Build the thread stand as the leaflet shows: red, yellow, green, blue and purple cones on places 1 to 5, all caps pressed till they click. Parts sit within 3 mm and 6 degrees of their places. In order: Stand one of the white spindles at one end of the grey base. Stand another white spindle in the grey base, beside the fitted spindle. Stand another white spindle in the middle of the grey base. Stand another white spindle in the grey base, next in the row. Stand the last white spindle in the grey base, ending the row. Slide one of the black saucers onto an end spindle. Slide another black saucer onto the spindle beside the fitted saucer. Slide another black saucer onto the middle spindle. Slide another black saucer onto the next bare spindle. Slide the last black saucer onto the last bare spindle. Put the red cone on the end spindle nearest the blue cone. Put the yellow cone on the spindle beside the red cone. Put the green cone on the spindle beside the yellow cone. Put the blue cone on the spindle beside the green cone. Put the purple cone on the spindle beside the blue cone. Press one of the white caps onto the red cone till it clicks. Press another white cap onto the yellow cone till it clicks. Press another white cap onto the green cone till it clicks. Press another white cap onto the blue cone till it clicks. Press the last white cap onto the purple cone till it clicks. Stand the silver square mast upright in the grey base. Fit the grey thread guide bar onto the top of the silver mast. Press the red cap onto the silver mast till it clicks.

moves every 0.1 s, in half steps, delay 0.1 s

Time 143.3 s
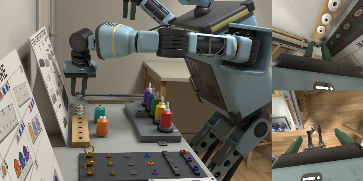C515 R493515622500600499471501596110e502486696 L451583544491597524406500466026e530528511

L575474504
L590484485501502498500
L590484459501504498500
L582480438503506499500
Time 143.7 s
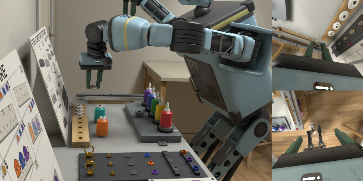C515 R493515622500600499471501596110e502486696 L467576542491597524406499467026e539522499

L574478426501506498500
Re500500500 L570478420501506498500e576490442
L570478420501506498500
L570476420501506498500
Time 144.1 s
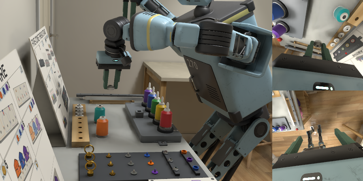C515 R493515622500600499471501596110e502486696 L483572526492596525404500471026e556520484

L570478420500506500500
L569478419500506500500
L568476421499506497500
L568476421499506497500e573498478
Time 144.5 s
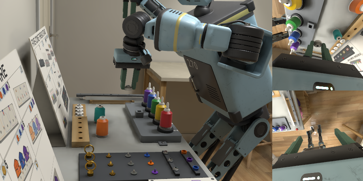C515 R493515622500600499471501596110e502486696 L499566509493596526403499475026e574521474

L568478421500506500500
L570478421500506500500
L570478421499506497500
L566478424499506497500
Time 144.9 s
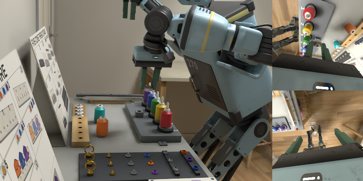C515 R493515622500600499471501596110e502486696 L514561492494596526402500479026e591522470

L558480432500504500500
L545484448500504500500
L531490465
L516494479
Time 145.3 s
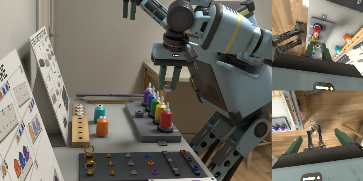C515 R493515622500600499471501596110e502486696 L526558479495596526402500483026e602525469

L507496488
L505498493
hold
hold
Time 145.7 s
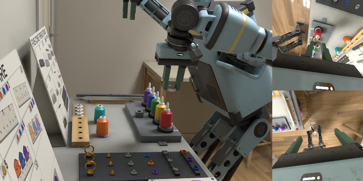C515 R493515622500600499471501596110e502486696 L528557476495596526402500483026e604525469

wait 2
L498518510
L497536521
L497544523
L497542523501500503500
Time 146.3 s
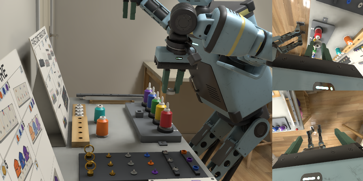C515 R493515622500600499471501596110e502486696 L528561479496597526402500483026e605526469

L498534514
L499526506
L499524502
L500524500
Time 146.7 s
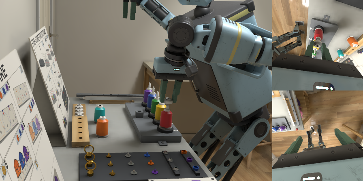C515 R493515622500600499471501596110e502486696 L527568482495596526402499483026e606528468

L501520498
L501516498
L500514500
L500516500
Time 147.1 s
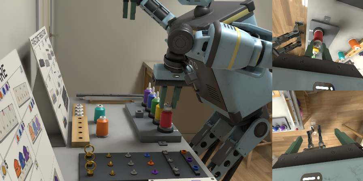C515 R493515622500600499471501596110e502485696 L527572482494596526402499483026e606529468

L500516500
hold
hold
L501512498
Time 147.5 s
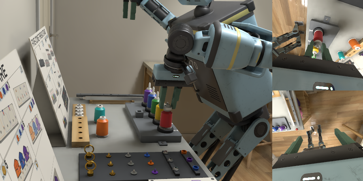C515 R493515622500600499471501596110e502486696 L527573482494596526402499483026e606529468

L501508498
L501504498
L500502500498500499512
L500502500
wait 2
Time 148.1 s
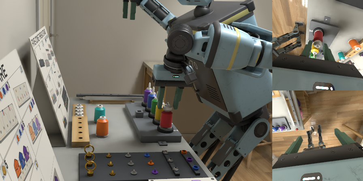C515 R493515622500600499471501596110e502486696 L527573482495597526402499483038e606529468

L500494500
L499474502
Re500500500 L493456506e488482501
L465460524496500498500
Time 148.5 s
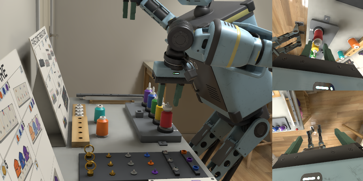C515 R493515622500600499471501596110e502486696 L527569482495597526402499483038e606529468

L436476546494500499500
L421498559492500499500
L418512562492500499500
L419522560492500499500e412478520
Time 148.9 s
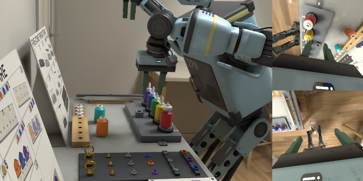C515 R493515622500600499471501596110e502485696 L513566492496598521402500483038e593524469

L419524560492500499500e410484526
L419524560492500499500e409488532
L418526562492500499500
L419526560491500500500
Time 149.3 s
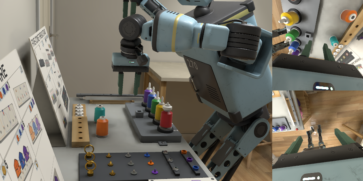C515 R493515622500600499471501596110e502486696 L495571505498599515402500483038e573520475

L419526560491500500500
L419526560491500500500
L419526560491500500500
L421530561492500499500
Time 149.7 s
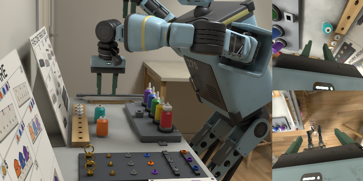C515 R493515622500600499471501596110e502486696 L477576518499600508402500483038e552520486

L422532558492500499500
L426532555493500501500
L433528549493500501500
L450520535
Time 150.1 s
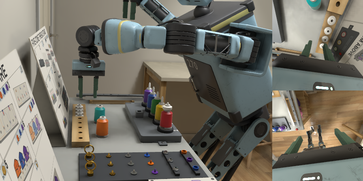C515 R493515622500600499471501596110e502486696 L460583531500600503402500483038e535524504

L469514521496500500500
L482508512
L488504508
L494502504
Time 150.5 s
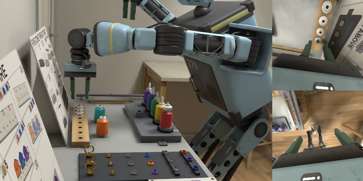C515 R493515622500600499471501596110e502486696 L453586536500600500402500483038e528526515

hold
hold
hold
hold
L500518496
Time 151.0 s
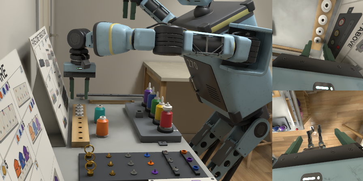C515 R493515622500600499471501596110e502486696 L453586536500600500402500483038e527527516

L501534494
L502536495
L501526498
L500520500
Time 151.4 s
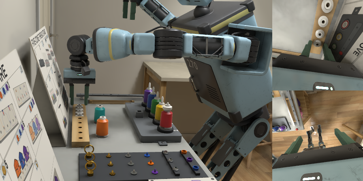C515 R493515622500600499471501596110e502486696 L453592535500600500402500483038e527530516

L500514500
hold
L500502500
L500500500500502500478
